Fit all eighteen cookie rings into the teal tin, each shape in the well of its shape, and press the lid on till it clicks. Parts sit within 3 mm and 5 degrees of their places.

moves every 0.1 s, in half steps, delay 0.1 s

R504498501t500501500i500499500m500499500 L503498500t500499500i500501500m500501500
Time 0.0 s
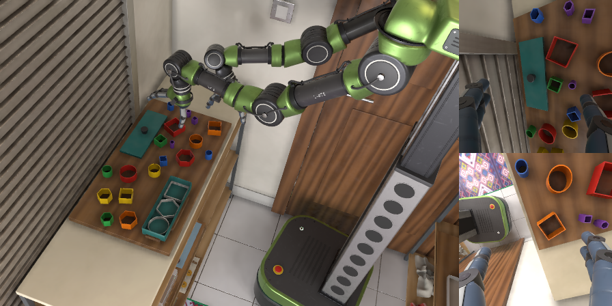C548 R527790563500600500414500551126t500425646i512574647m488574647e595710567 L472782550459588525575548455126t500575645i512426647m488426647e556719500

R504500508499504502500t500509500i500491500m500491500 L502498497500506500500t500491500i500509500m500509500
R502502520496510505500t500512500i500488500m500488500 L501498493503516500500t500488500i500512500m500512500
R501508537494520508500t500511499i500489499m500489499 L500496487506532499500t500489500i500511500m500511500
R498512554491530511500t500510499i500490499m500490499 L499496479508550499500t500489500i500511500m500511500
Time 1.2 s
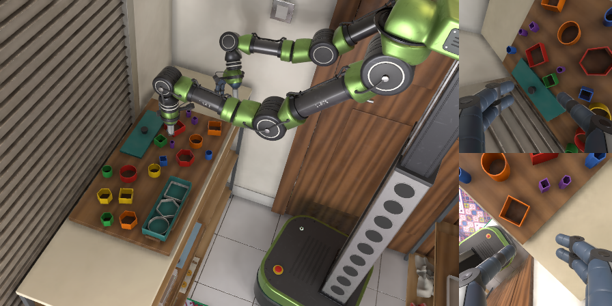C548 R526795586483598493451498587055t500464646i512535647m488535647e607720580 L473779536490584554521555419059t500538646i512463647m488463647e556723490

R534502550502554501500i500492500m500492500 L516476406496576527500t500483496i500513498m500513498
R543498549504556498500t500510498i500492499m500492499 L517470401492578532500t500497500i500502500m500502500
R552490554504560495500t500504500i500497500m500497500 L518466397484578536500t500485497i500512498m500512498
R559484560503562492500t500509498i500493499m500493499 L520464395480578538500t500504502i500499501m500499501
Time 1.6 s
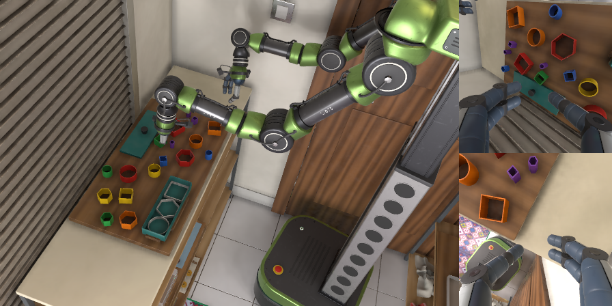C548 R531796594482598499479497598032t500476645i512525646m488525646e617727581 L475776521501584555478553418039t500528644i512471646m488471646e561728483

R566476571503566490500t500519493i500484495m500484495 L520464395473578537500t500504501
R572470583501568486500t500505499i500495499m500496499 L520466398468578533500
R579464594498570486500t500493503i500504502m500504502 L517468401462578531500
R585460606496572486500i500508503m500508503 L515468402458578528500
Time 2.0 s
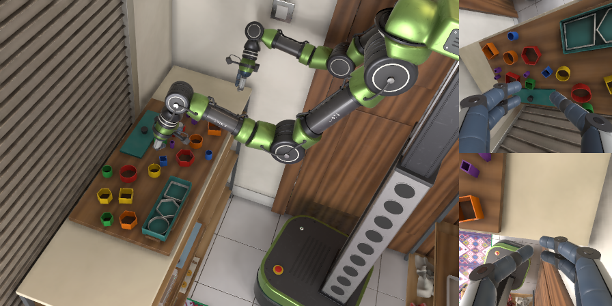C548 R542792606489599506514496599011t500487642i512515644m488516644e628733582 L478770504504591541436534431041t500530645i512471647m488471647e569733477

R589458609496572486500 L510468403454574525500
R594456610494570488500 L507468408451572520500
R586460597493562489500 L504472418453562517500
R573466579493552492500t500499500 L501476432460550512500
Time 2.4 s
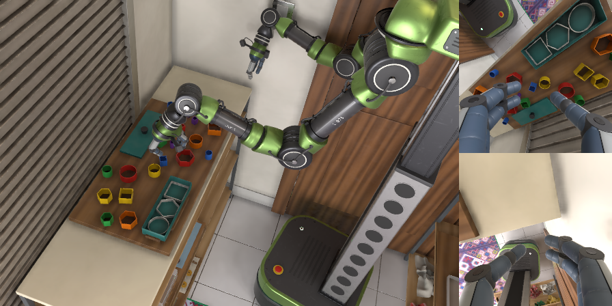C548 R554786621497600506547496588027t500477646i512522647m488522647e636736585 L479766488503599516410510458042t500530645i512471647m488471647e574736474

R504500498500500500500 L504504524512484497500
hold
hold
hold
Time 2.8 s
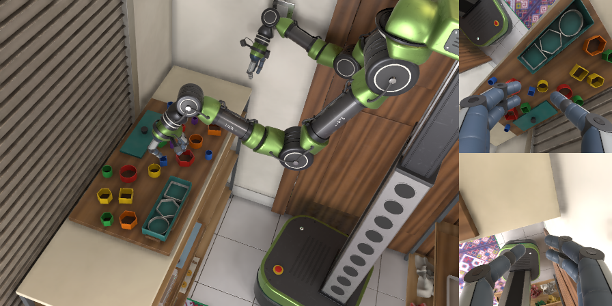C548 R554786621497600506547496588028t500477646i512522647m488522647e636736584 L479766489503599516410509458042t500530645i512471647m488471647e575736474

hold
B501502501
R504498501 B504509502
B508520504
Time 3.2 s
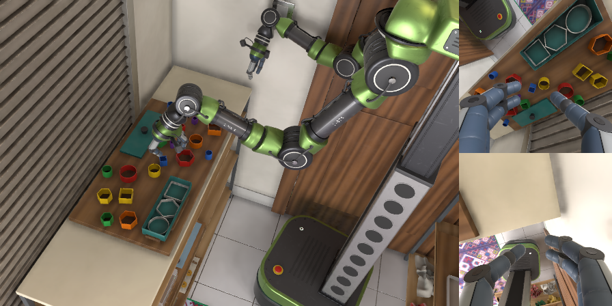C548 R554786621497600506547496588028t500477646i512522647m488522647e636736584 L479766490503598518411511456042t500530645i512471647m488471647e574736474

B512532505
B516542507
B519550508
B522557509
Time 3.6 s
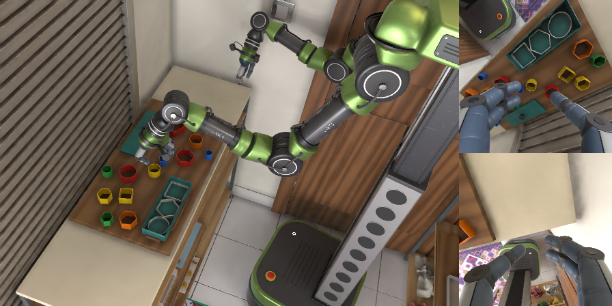C548 R541786610497600505546497589028t500477646i512522647m488522647e625736576 L467766478502598518412511454042t500530645i512471647m488471647e564736465

B524562510
R506500499 B525565509
B524565510
L506498479 B523563512
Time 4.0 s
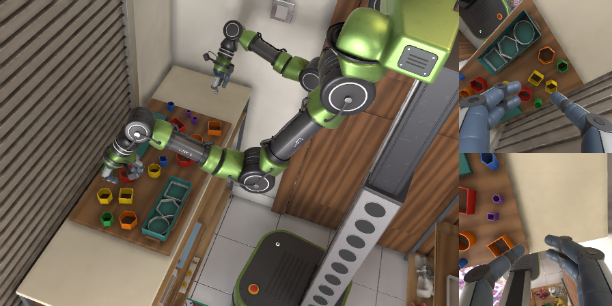C548 R517787593497600505544497590028t500477646i512522647m488522647e603736558 L446766459502598518413511452042t500530645i512471647m488471647e546737446

B521559511
B519551509
B517542507
B514532505
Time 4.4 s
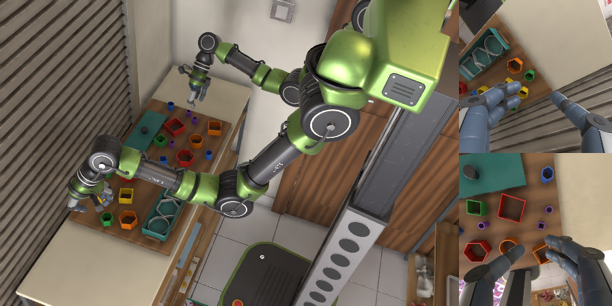C548 R494786568497600506541496591028t500477646i512522647m488522647e580736540 L429766432502598519415511449042t500530645i512471647m488471647e526736425

B509520503
B504509501
hold
hold
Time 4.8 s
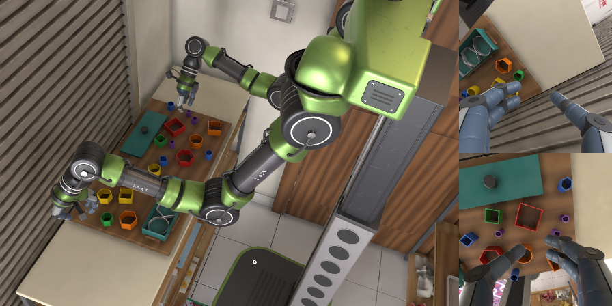C548 R488786564497600505540496591028t500477646i512522647m488522647e572736533 L423766428502598518415511449042t500530645i512471647m488471647e519736418

hold
hold
hold
hold
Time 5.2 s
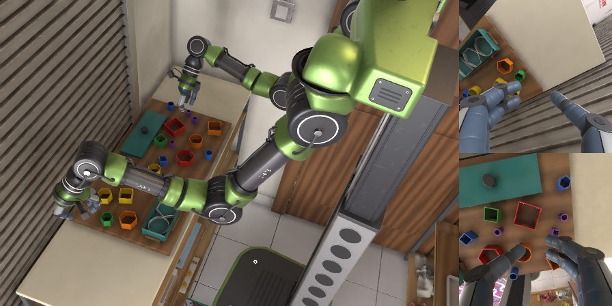C548 R488786564497600505540496591028t500477646i512522647m488522647e572736533 L423766428501598518415511449042t500530645i512471647m488471647e518736418

hold
hold
hold
hold
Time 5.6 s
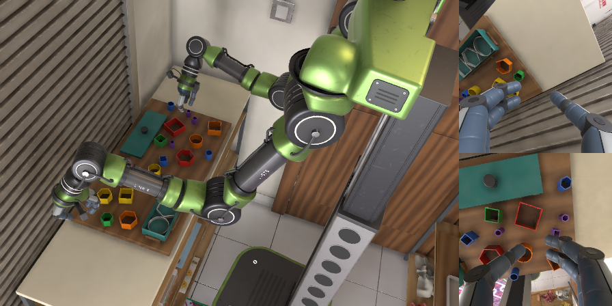C548 R488786564497600505540496591028t500477646i512522647m488522647e572736533 L423765427501598518415511449042t500530645i512471647m488471647e518736418

hold
hold
hold
R519498521498514499500
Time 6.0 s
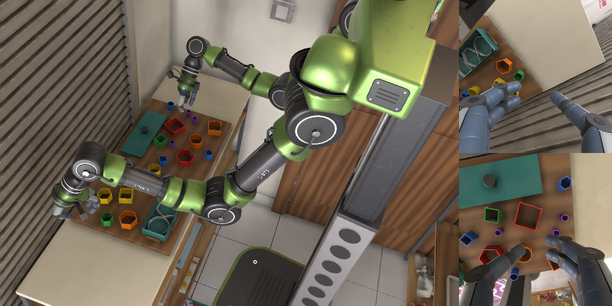C548 R488786564497600505540496591028t500477646i512522647m488522647e571736533 L423766428502598518415511449042t500530645i512471647m488471647e518736418

R538496543497528495500
R551494564495538493500
R553494568496540492500
R540494550498530493500
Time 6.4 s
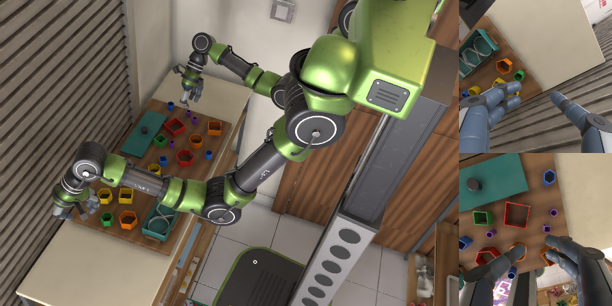C548 R493786571500600503552497585028t500477646i512522647m488522647e574736534 L423766427501598518415511449042t500530645i512471647m488471647e518736418

hold
hold
R503500500
L501502496
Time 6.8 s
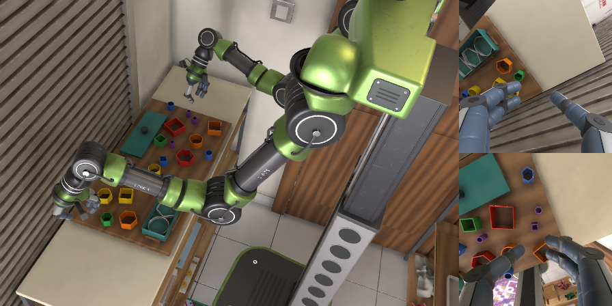C548 R497785576502600503561497579028t500477646i512522647m488522647e576737535 L423766428501598518415511449042t500530645i512471647m488471647e518736418

hold
hold
hold
R502502494
hold
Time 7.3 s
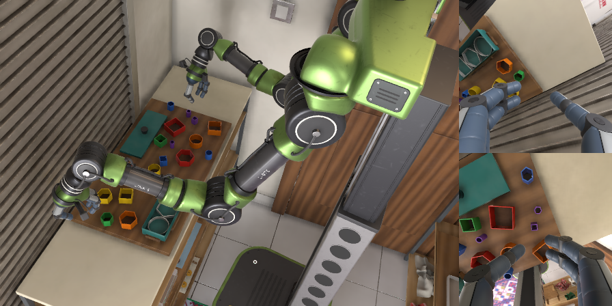C548 R497785576502600503561496579028t500477646i512522647m488522647e576737536 L423765427501598518415511449042t500530645i512471647m488471647e518736418

hold
R501500496
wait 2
R500504497 L500506497
R500516497e500514510 L500518497e505518509
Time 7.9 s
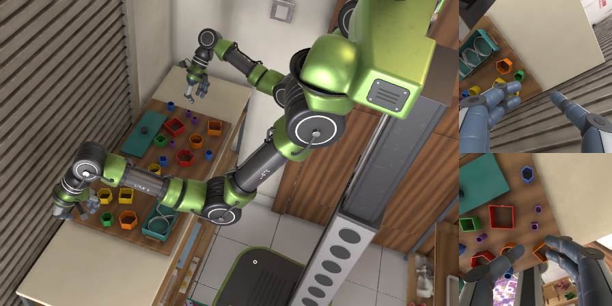C548 R497785576502600503561496579028t500477646i512522647m488522647e576737535 L423766427501598518415511449042t500530645i512471647m488471647e518736418

R501534496e500532510 L500536497e505536509
R501554496e500548510 L500556497e505552509
R501568496e500554510 L500570497e508560509
R500568497e500556510 L500570497e508560509
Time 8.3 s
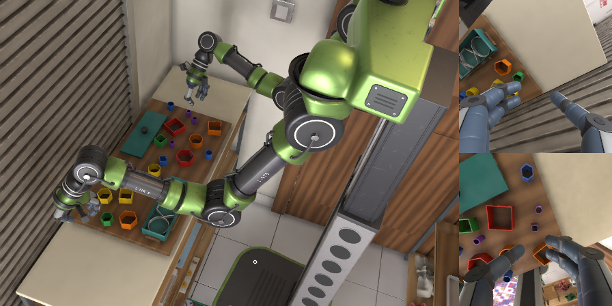C548 R497789576502600503561496579028t500477646i512522647m488522647e576741535 L423770427501598518415511449042t500530645i512471647m488471647e518740418

R501564498e500556510 L500566497e507560508
R501560498e500556510 L500562497e505560509
R501556498e500556510 L501558496e504560508
R501548496e500556510 L501550496e503560510
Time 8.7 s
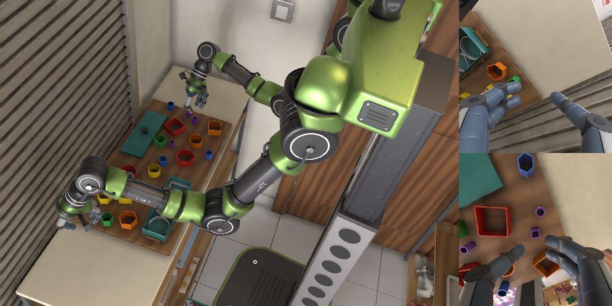C548 R497800576503600503561496579028t500477646i512522647m488522647e576750535 L423780428501598518415511449042t500530645i512471647m488471647e519749418

R500532497e498544512 L501534496e501546508
L500518497
hold
hold
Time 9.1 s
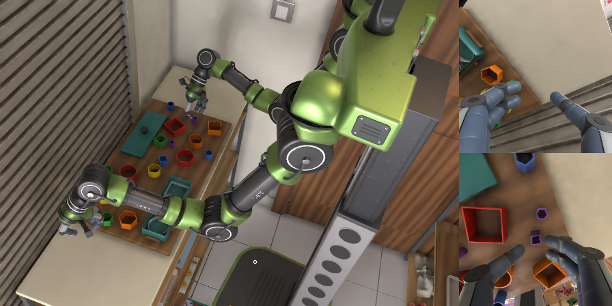C548 R497806576502600503561496579028t500477646i512522647m488522647e576758535 L423787427501598518415511449042t500530645i512471647m488471647e518757418

hold
R502512497
R503522500500502503500
R503532500
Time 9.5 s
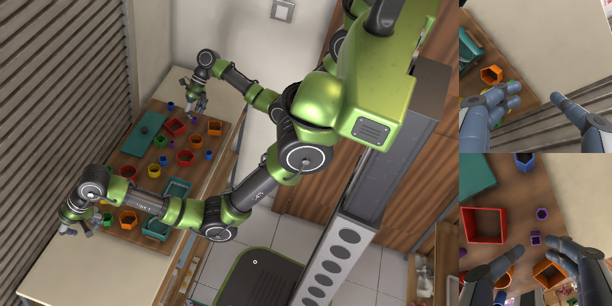C548 R497807576502600503561496579028t500477646i512522647m488522647e576758536 L423787427501598518415511449042t500530645i512471647m488471647e518757418

R503538500t500505500i500496500m500496500
R502536497500500500500i500495500m500495500
R501530496t500505500i500495500m500495500
R501518496t500506500i500495500m500495500
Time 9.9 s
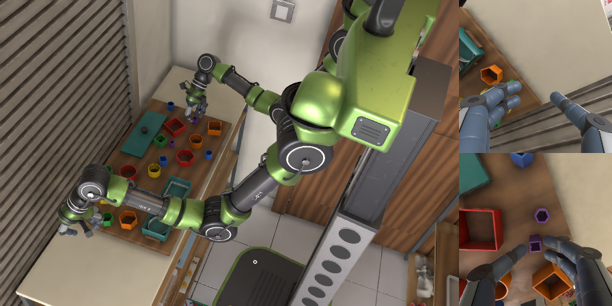C548 R498812576502600502561497579021t500481646i512518647m488518647e577759535 L423787427501598518415511449042t500530645i512471647m488471647e518757418

Rt500505500i500495500m500495500
Rt500506500i500495500m500495500
Rt500503499i500498499m500498499
Rt500506497i500496498m500496498
Rt500509496i500493497m500494497
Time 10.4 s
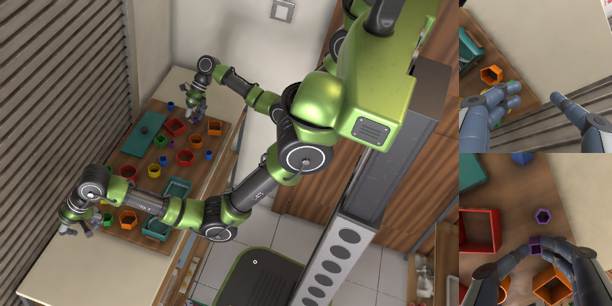C548 R498814576502600503561497579014t500484646i512515647m488515647e577759535 L423787427501598518415511449042t500530645i512471647m488471647e518757418

hold
Rt500508497
R501496498m500494498
R500484497t500506497i500494498m500495498
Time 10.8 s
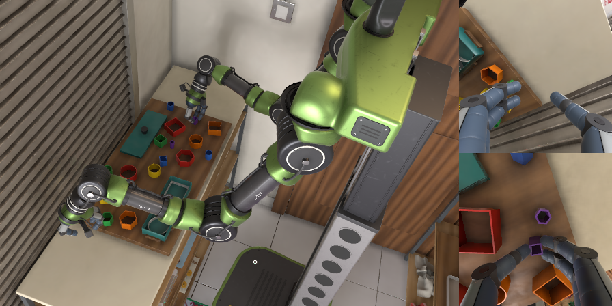C548 R498814576502600503561497579013t500485645i512515647m488515646e577759535 L423787427501598518415511449042t500530645i512471647m488471647e518757418

R500468497t500505498i500495499m500496499
R500450497i500495498
R500442484
R497438462500496500500
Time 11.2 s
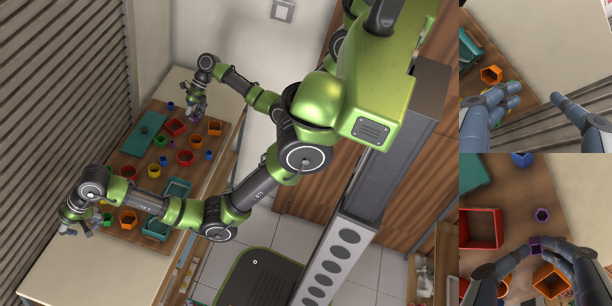C548 R498810576502600503561497579013t500485645i512515647m488515647e576758535 L423787427501598518415511449042t500530645i512471647m488471647e518757418

R493448428500494500500
R488464393501490498500
R485480365501488498500
R483492345500486500500
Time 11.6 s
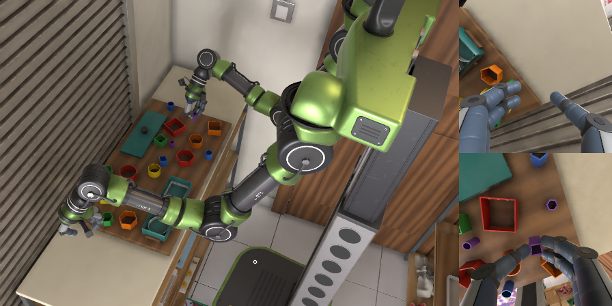C548 R496801568501600503559497580013t500485645i512515646m488515647e577759532 L423787427501598518415511449042t500530645i512471647m488471647e518757418

R483498335500484500500
R483502333500484500500
R483502333500484500500t500506498m500495498
R483502333497484500500t500507498i500494498m500494498
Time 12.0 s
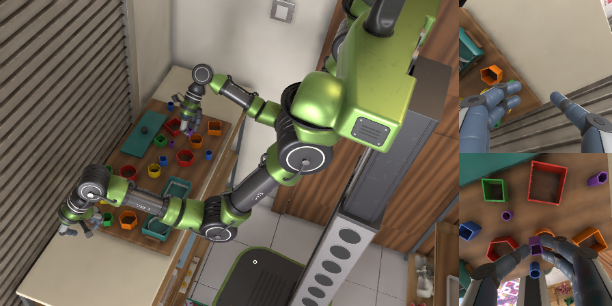C548 R493800543502600504552496585013t500485645i512515646m488515647e580761524 L423787427501598518415511449042t500530645i512471647m488471647e518757418

R484502331497484500500i500493498m500493498
R481502331497484500500t500507497
R481502334500484500500
R483502338500484500500
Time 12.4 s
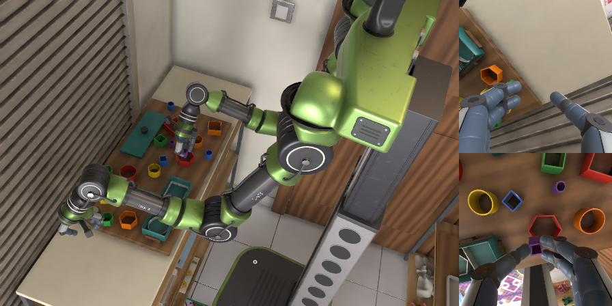C548 R490800517501600504545496589013t500485645i512515646m488515646e580762518 L423787427501598518415511449042t500530645i512471647m488471647e518757418

R485510355500486500500
R488524380499490502500
R490530416497492500500i500492497m500499499
R495522452
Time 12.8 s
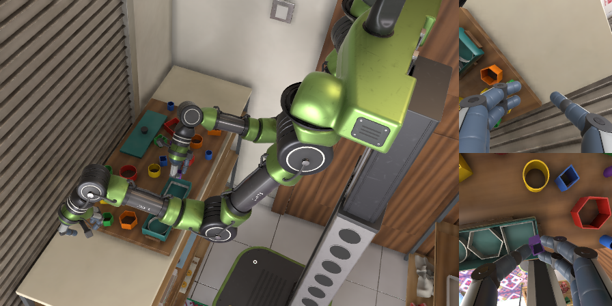C548 R487801493501600504537495593009t500487644i512515647m488510645e576761512 L423787427501598518415511449042t500530645i512471647m488471647e518757418

R499512479
Rt500503500i500494498m500501501
hold
hold
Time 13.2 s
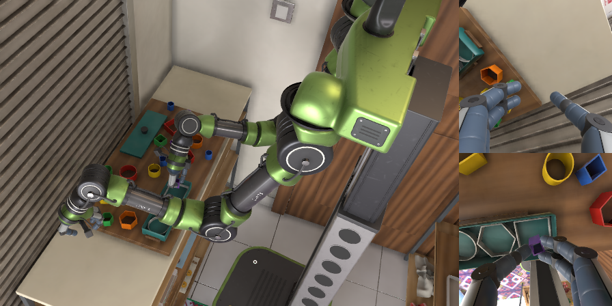C548 R486804488501600503536496593009t500486644i512515647m488511645e575760511 L423787427501598518415511449042t500530645i512471647m488471647e518757418

R499502494503514502500
R501502493506528502500
R500504490506540502500
R502506491506542502500
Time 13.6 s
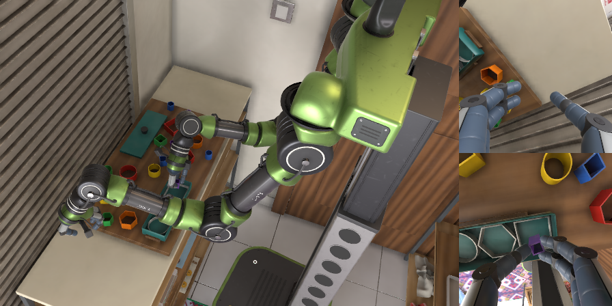C548 R486804488501600504541496591010t500486645i512515647m488511646e576761511 L423787427501598518415511449042t500530645i512471647m488471647e518757418

R501508493506530502500
R501510496504518501500t500505498i500493497m500498499
R500520497
R500530497
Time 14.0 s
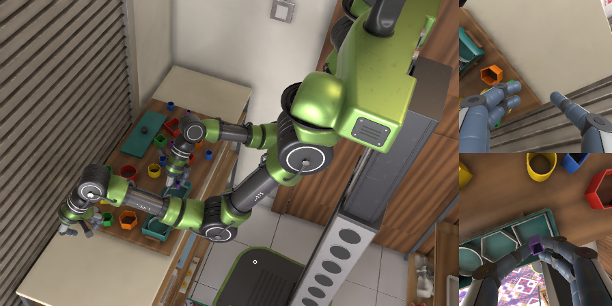C548 R487805487501600507557494582010t500486645i512515646m488511646e579761510 L423787427501598518415511449042t500530645i512471647m488471647e518757418

R500536497
R501538498
R501534498
R501528498t500503499i500495499m500499500
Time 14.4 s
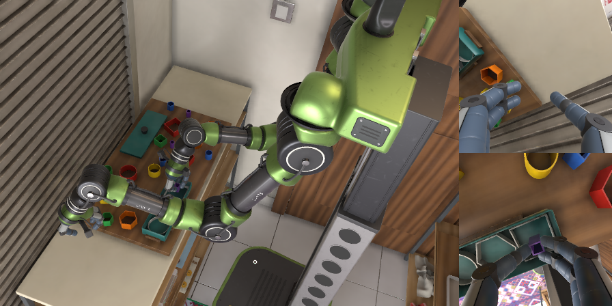C548 R486810487501600507558493581009t500486645i512515646m488511645e579761510 L423787427501598518415511449042t500530645i512471647m488471647e518757418

R500518497t500501500i500498500m500499500
R500510497t500499500i500501500m500501500
Rt500498500i500502500m500502500
Rt500497500i500503500m500504500
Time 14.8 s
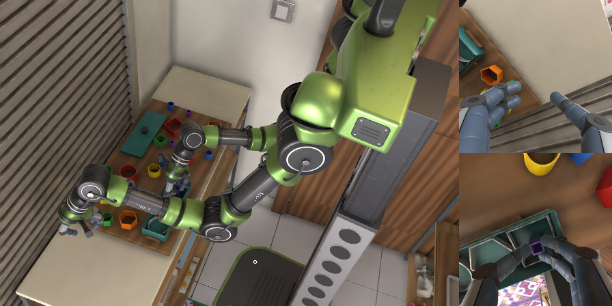C548 R487813487501600507558493581011t500485645i512516647m488511646e579762510 L423787427501598518415511449042t500530645i512471647m488471647e518757418

Rm500503500
Rt500498500i500501499m500503500
Rt500498500m500503501
Rm500503501
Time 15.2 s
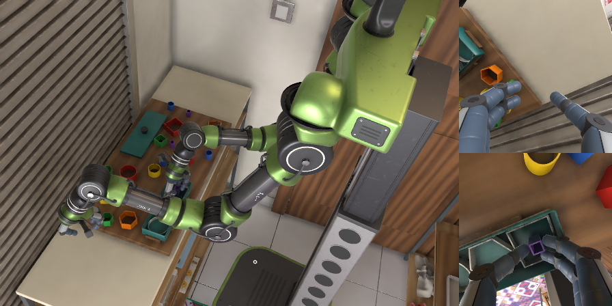C548 R487813487501600507558493581017t500482645i512518646m488515646e580762510 L423787427501598518415511449042t500530645i512471647m488471647e518757418

Ri500500501
Rt500499500m500502500
hold
Rm500501500
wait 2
R500494497
R500484497
R500468497
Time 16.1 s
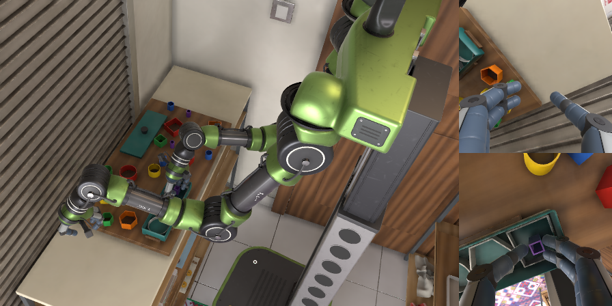C548 R487813487501600507558493581020t500481645i512518647m488518646e580762510 L423787427501598518415511449042t500530645i512471647m488471647e518757418

R500458500500498500500t500498500i500502499m500502500
R495452522500494500500
R490454551498486499500
R484466594498476499500i500501500
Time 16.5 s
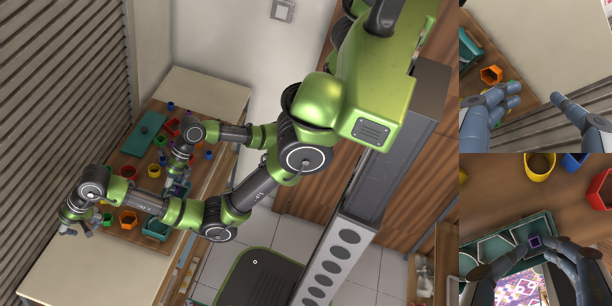C548 R486806489501600507556494582023t500479645i512520646m488519646e579761510 L423787427501598518415511449042t500530645i512471647m488471647e518757418

R476482629498466499500
R472494657498460499500
R468498672497456498500
R470502673497456498500
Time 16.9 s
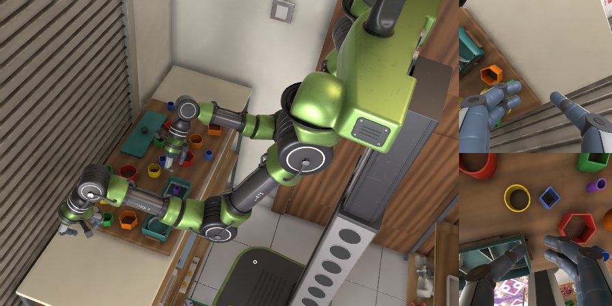C548 R483803509500600506541494591024t500479645i512520646m488520646e575760515 L423787427501598518415511449042t500530645i512471647m488471647e518757418

R470504666497458498500
R476516642498464499500
R481528610498472499500
R489528568
